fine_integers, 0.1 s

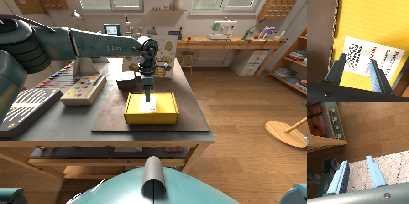R 244 -438 158, 28 0 -96, -1 -100 0, 33. L 497 26 105, 1 1 -100, -100 -2 -1, 43. Base. Head 0 42. Camera 113 0 409, 74 0 -67, 0 -100 0
24365,-43815,15773,31075,-214,4397,3318,49682,2603,10505,-22375,21851,99,4272,0,0,0,8,7317

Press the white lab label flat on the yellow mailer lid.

24361,-43811,15771,31074,-216,4397,3318,49283,2503,10205,-22377,21858,111,2573,15,-2,-2,9,7315
